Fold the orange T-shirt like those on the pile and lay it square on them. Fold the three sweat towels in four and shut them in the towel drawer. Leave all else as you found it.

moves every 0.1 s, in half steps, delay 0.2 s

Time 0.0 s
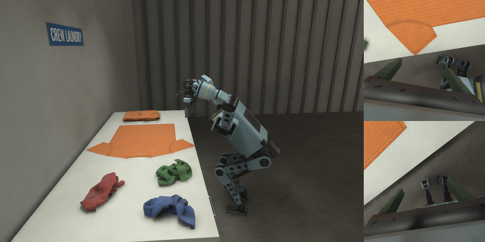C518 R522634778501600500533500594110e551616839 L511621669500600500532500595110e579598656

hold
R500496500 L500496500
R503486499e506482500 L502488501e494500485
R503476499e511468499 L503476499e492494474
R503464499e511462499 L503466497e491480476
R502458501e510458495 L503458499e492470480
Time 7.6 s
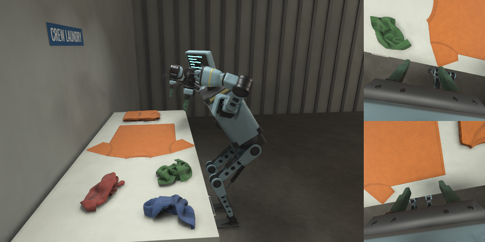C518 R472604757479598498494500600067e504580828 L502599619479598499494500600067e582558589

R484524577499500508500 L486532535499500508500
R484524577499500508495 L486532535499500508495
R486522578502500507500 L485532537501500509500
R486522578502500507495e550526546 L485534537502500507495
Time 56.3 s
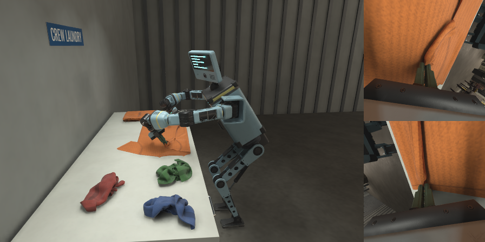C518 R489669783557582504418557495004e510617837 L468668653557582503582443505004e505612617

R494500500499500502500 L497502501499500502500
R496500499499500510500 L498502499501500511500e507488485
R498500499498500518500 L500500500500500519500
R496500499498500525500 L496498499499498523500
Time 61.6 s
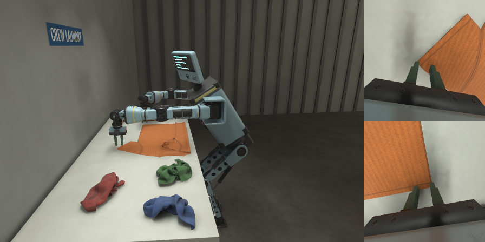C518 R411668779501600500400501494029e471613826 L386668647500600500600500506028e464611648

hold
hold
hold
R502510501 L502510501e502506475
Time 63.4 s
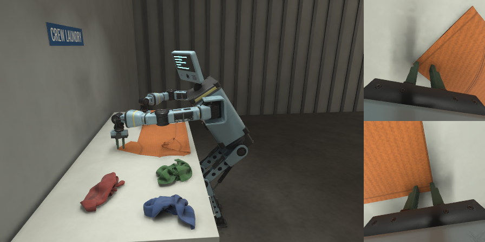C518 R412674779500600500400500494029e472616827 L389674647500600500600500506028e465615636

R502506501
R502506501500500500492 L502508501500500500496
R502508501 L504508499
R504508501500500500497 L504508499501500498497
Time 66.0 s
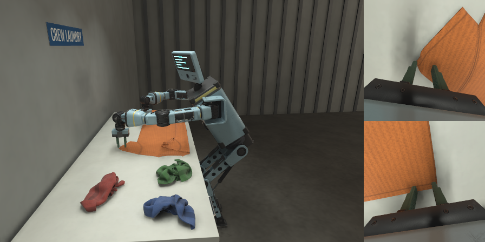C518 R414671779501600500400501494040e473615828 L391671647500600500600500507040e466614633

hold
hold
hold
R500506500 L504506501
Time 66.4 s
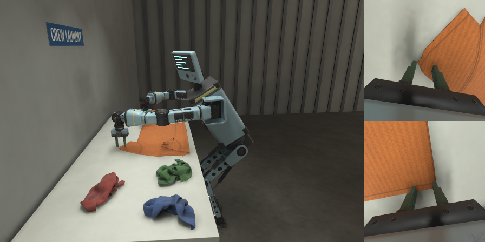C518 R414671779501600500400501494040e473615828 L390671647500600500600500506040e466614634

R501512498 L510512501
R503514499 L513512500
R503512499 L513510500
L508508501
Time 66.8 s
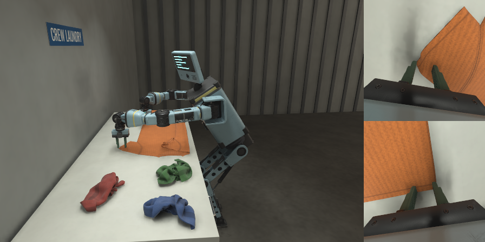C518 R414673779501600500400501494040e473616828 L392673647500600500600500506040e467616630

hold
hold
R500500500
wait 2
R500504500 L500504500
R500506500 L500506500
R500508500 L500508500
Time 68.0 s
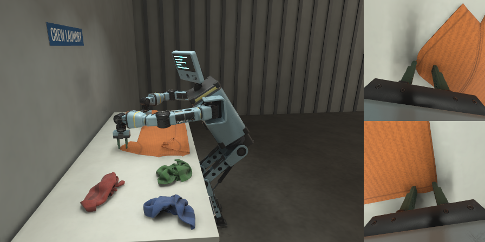C518 R414674779500600500400500494040e473616828 L393674647500600500600500506040e468617629

R504508501500500500494 L502510501500500500496
R504508501 L504510501
R504510499500500500497 L504510499498500499497
L504508499
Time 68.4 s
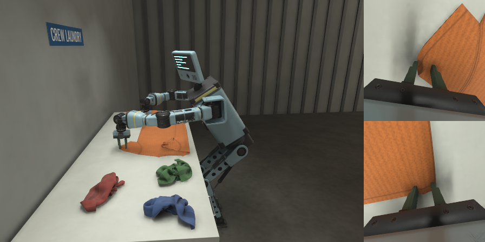C518 R415674779500600500400500494032e473616829 L393674647500600501600500506032e468617628

R504508501501500498496 L504510499501500498496
R506508502 L504510499
R504510501500500500497 L504510499500500500496
R504510499 L506508500
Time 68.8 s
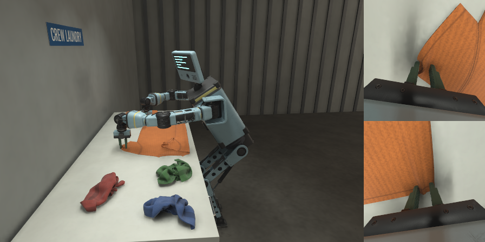C518 R415674779501600500400501494025e474616829 L394674647500600501600500507026e468617627

R504508499500502500496 L504510499498500499497
R506508502 L504510499
R506510502500500500497 L504510499501500498496
R506510502 L504510499
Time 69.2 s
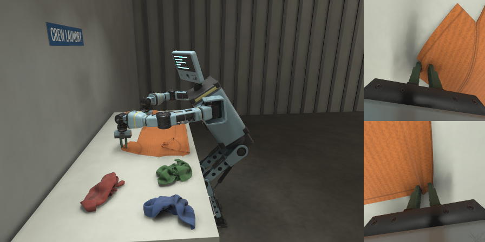C518 R416674779500600500400500494018e474616830 L395674647500600500600500507019e469617625

R504510501501500498496 L504508499498500499496
R506510502 L504510499
R506508502499500497494 L504510499501500498494
R508510503499500497494 L509510499501502498494
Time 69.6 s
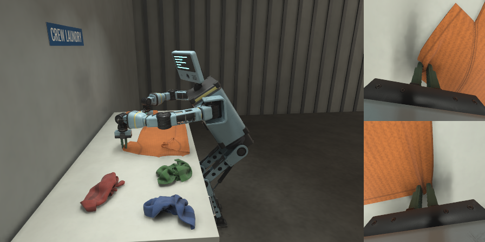C518 R417674779500600500400500494012e474617830 L396674647500600500600500507012e469617624

R508510501500500500500 L509510499
hold
L503508499
R501510503501500498490
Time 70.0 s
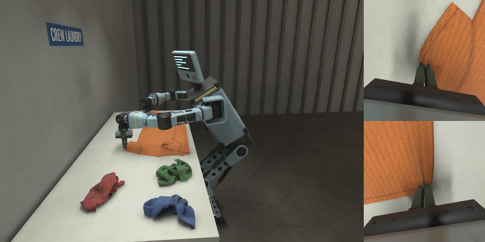C518 R418674779500600500400500494005e475617831 L397674648500600500600500506005e470617622

hold
hold
R502506501 L504496499
R502502501 L506482500
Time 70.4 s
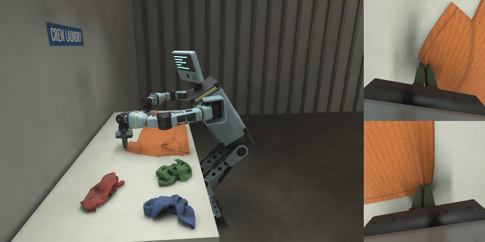C518 R418674779500600500400500494005e475617831 L397674648500600501600500506005e470617622

R504498501 L510464501
R504492501 L515452501500498500500
R504488501 L519448500
R502488501 L520450503
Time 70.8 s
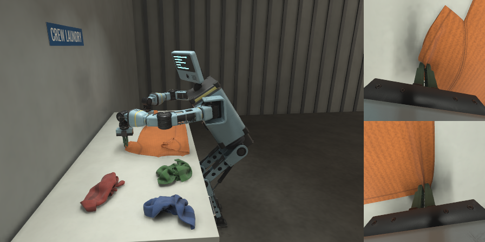C518 R419673779501600500400501494005e475616831 L399667648500600500600500506004e471614619

R502488501 L521452501
R504488501501500503500 L523454501499500502500
R504490501 L527454501
R504490499499500502500 L531456502499500502500e515478474
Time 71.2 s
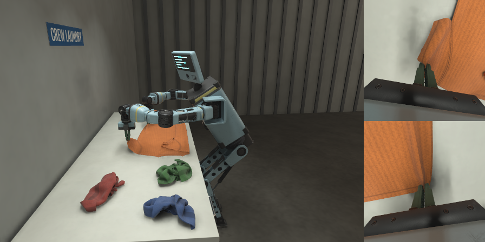C518 R420670779500600500400500494005e476615832 L404656648499600500600501507004e473610614

R504492499499500502500 L531456502e515476475
R504492499499500504500 L533460503499500502500e517480474
R504492499499500504500 L535462503
R506490502501500504500 L537464502501500504500
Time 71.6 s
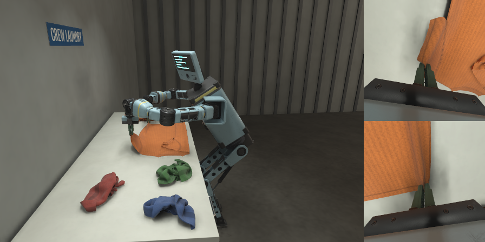C518 R421669779498600500400498494005e477615833 L411646648497600499600503507004e477605608

R508492503501500504500 L542466502501500504500
R508492501500500506500 L544470502501500504500
R509492499500500506500 L544474502500500506500
R508492501499500504500 L544478502
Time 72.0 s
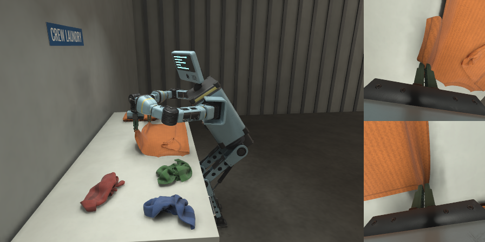C518 R422666780494600500400494494005e479614835 L420639649493600499600507507004e481603602

R506494500499500504500 L535482501499500502500
R504496499 L525488502499500502500
R502500501 L512494502
hold
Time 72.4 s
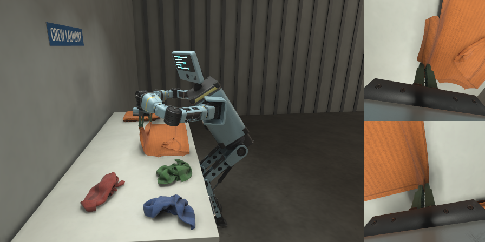C518 R424665780491600499401491494005e480614837 L428635649490600499599510507004e485602597

hold
R500500500
hold
B498500500
B490500500
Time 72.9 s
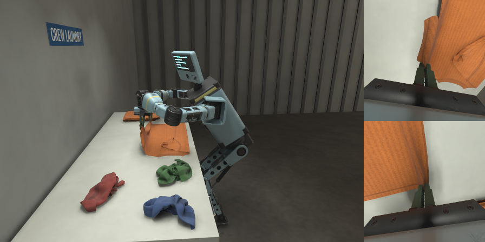C518 R424665780491600499401491494005e480614837 L428635649490600499599510507004e485602597

R502498501499500502500 B476500500
B461500500
B452500500
L506496500 B453500500
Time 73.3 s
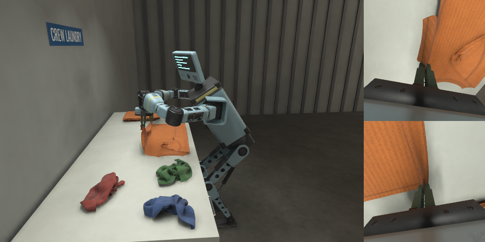C518 R430666780491600499401491494005e490614838 L434635650491600499599509507004e495602598

R498502499 B462500500
B477500499
hold
hold
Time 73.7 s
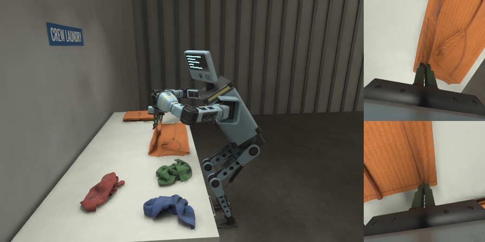C518 R450665781490599499401490494005e507614839 L455634651490599499599510507004e512602599

hold
hold
hold
hold
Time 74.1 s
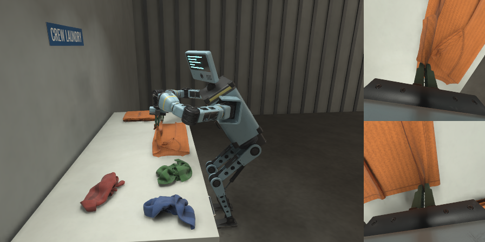C518 R450665781490600499401490494005e507614839 L454635651491600499599509506004e511602599

hold
hold
hold
hold
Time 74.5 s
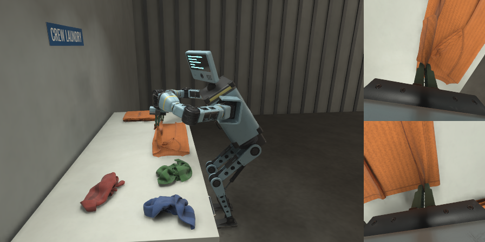C518 R450665781490600499401490494005e507614839 L454635651491600499599510506004e511602599

hold
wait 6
L502500501
R502500501501500504500 L513502500501500504500
R503500499499500510500 L525506502500500506500
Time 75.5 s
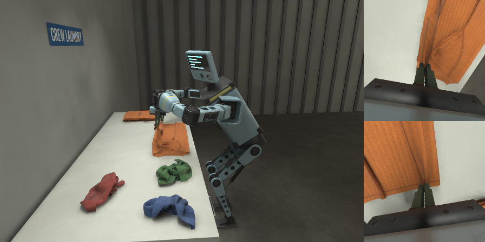C518 R450665781490600499401490494005e507614839 L455635651491600499599510506004e511602599

R505500498499500516500 L537510502501500511500
R504500499497500520500 L546514503500500513500
R504500499499500523500 L548520502499500515500
R504500499499500523500 L547524503499502515500
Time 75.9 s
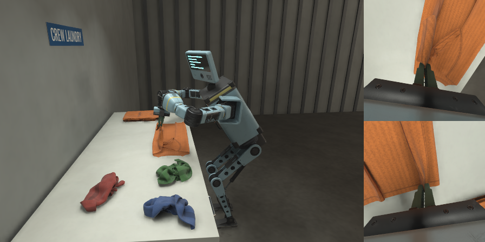C518 R451665781479598498402479494005e510614842 L462637652483598499598517507004e516604593

R504500499498500518500 L546528503500502513500
R504502501499500516500 L541532503501500509500
R504506501499500515500 L537536502499500508500
R504506499499500515500 L535540501499500508500
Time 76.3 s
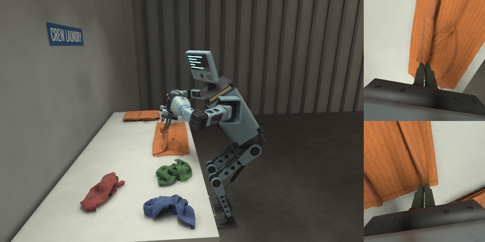C518 R452665781464593498407464494005e515615846 L472643652473596499596527506004e523608587

R504506499499500515500 L533542503499500508500e522512484
R504506499497500514500 L531546502499500508500
R504506501497500514500 L527546501499500508500
R504506501499500515500 L525548500499500508500
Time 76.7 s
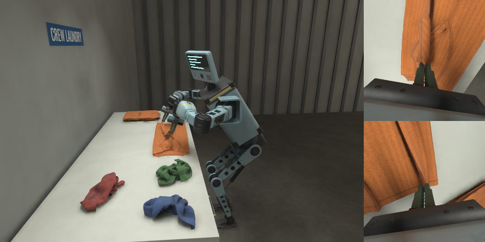C518 R452667781454589497411454495004e518617848 L480653653466594498594534506004e528611584

R504510499500500513500 L523548501499500508500
R504510499498500512500 L520548503501500509500
R503506499499500510500 L515538501500500506500
R503504499500498506500 L508526501501500504500
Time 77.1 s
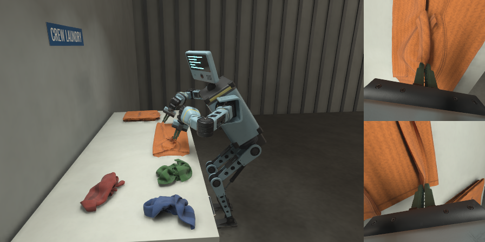C518 R453669781446584497416445495004e521619850 L485663653460592498591540506004e532616582

L504514501
R500500500499500502500
hold
hold
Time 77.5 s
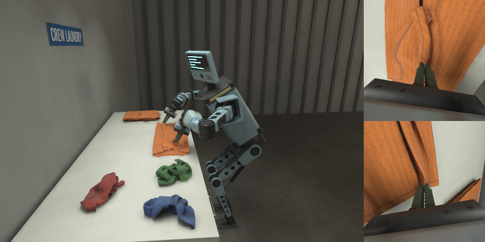C518 R453669781443582496418443495004e522619851 L486667653458591498591542506004e533618582

hold
hold
L500500500499500502500
L498500499
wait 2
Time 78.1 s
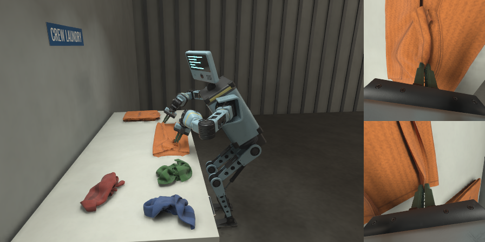C518 R453669781443582496418443495004e522619851 L486667653458591498590542506004e533618582

hold
R500502500500500500518 L500504500500500500518
R497502501501500498500 L500506500501500498500
R497504501502500488500e489492494 L502506501500500494500
R500504500503500478500 L503506499499500489500
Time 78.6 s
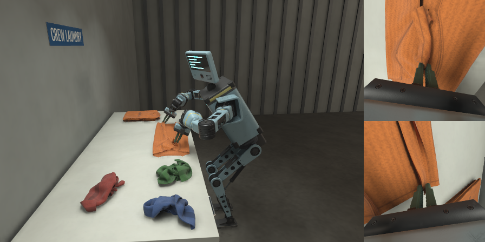C518 R453669781443582496418443495022e522619850 L485667653458591498591542506021e533619582

R502506501503500472500 L506506500500500487500
R508508503502500469500 L510506501501500485500
R516506501502500469500 L518506502501500484500
R525506502502500469500 L525508502502500482500
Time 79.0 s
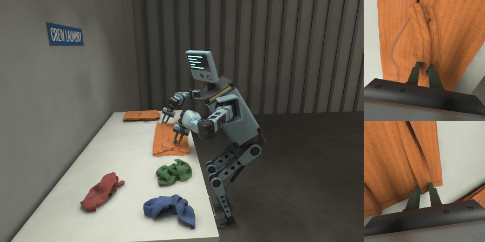C518 R454671782461592498408461494022e517617847 L487669653467594498594533506022e532618582

R529506501502500469500 L529508501502500482500
R531506502502500469500 L534508501501500479500
R535504503503500472500e488490492 L535506501501500477500
R537502502502500475500 L537502502501500477500e498492499
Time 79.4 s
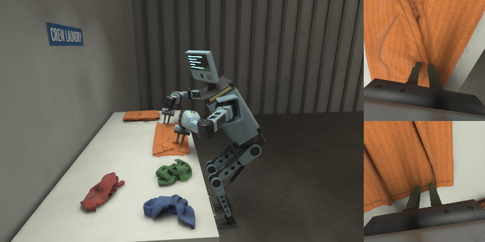C518 R460672782484599499402484493022e514617845 L493670654481598499598519506022e532618582

R537500502502500482500 L537500502501500477500
R535496503503500486504 L537496502501500479504
R530482504501502492500 L535488503501500485500
R525464502499502497512 L529474501500500494511
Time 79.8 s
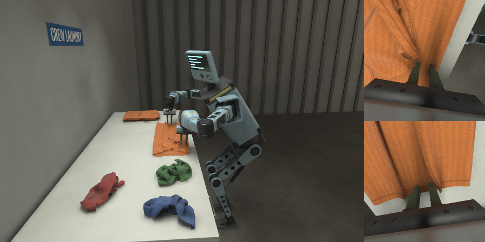C518 R468672782499600500400499493022e514615845 L502670654498600500600502506023e531617583

R516446501500500500500 L518452502
R506434502500500500506 L508436501500500500506
R502434501501500498500 L498434499
R500442500 L494440500
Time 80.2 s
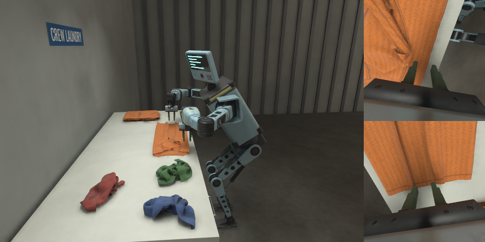C518 R472660783499600500400499494040e515612846 L506661654500600500600500506040e532613582

R500464500 L496464501
hold
L498500499
R498500499
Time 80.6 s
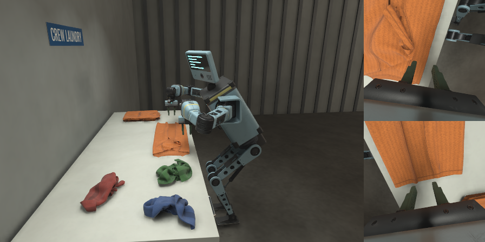C518 R472652783500600500400500494040e514609846 L505652654500600500600500506040e530610583

B500500501
B499496509
B498488525
B497480542
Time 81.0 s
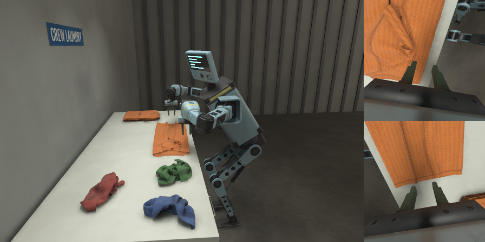C518 R471652782500600500400500493040e513609845 L506652654500600500600500507040e532610583

B496474555
B495471562
B495470564
B495471562
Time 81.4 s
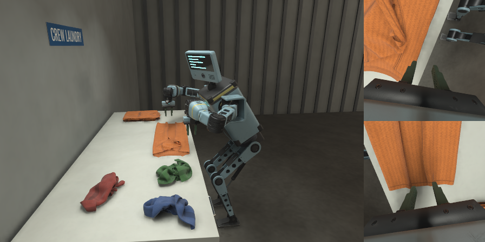C518 R464652773500600500403500477040e495609843 L518652653500600500597500523040e555610586

B496475554
R500500500 B497481542
B498488525
hold
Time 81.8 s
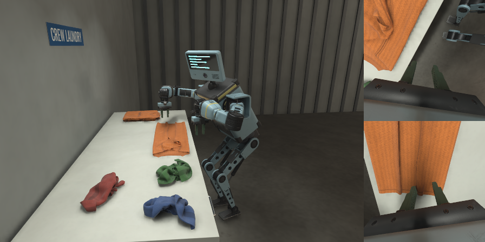C518 R457652764500600500408500461040e476609837 L530652653500600500592500539040e578610594

hold
hold
hold
hold
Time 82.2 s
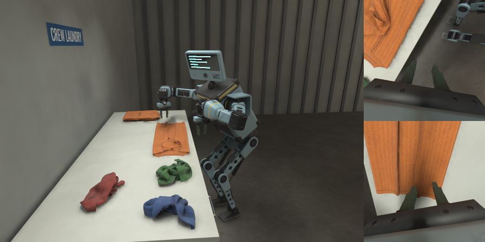C518 R457652762500600500408500460040e475609836 L531652653500600500592500540040e580610594

hold
B499498500
B498494500
B497488500
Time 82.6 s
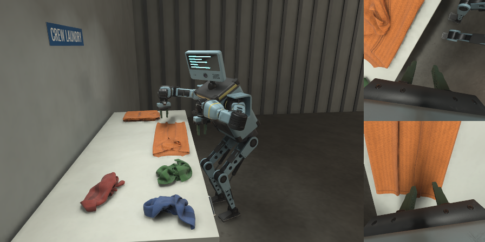C518 R457652762500600500408500460040e475609836 L531652653500600500592500540040e580610595

B495482500
B493477500
B491473500
B490469500
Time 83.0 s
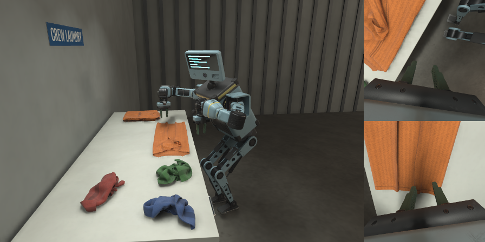C518 R456652770500600500408500460040e474609844 L530652661500600500592500540040e579610602

B490467500
B490466500
B490465500
B490466500
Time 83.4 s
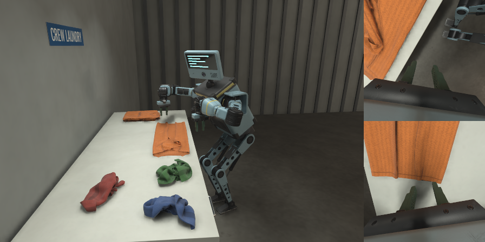C518 R454652785500600500408500460040e472609859 L529652676500600500592500540040e577610617

B490467500
B490470500
B492473500
B493477500
